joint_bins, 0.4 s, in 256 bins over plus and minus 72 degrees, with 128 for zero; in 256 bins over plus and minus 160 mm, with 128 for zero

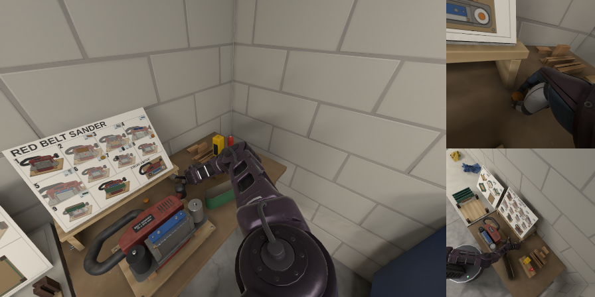R joints 68 57 -114 63 29 -22 130, 565 -449 18, 34 24 -91, 57 -82 0, 7, tips 12 25 104, 13 53 105, 5 36 55, -8 33 49, -18 34 44. Torso joints 722. Base. Head -58 37. Camera 97 -77 658, 42 -68 -60, -85 -53 0

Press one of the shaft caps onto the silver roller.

139 133 121 138 134 124 124 0 128 129 128 129 127 128 128 129 127 127 129 127 128 129 128 128 128 128 128 128 128
